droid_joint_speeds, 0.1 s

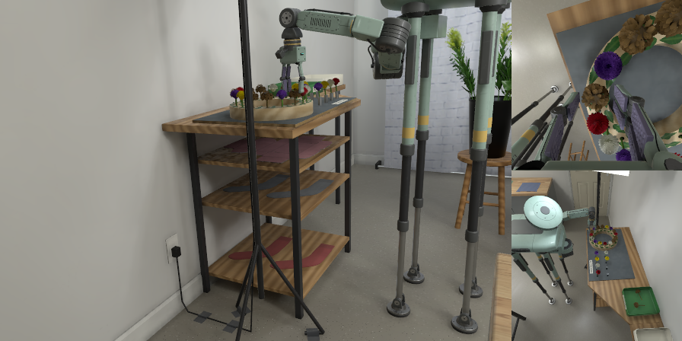R joints -113 106 72 110 -112 -101 101, 477 350 972, 0 0 -100, 98 -22 0, 56. Torso joints 606. Base. Camera -249 1802 1130, 51 -81 -28, -85 -52 -6

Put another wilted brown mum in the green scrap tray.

[0.00, -0.12, 0.10, 0.11, 0.14, 0.07, -0.05, 0.53, -0.001, 0.000, 0.000, 0.00]
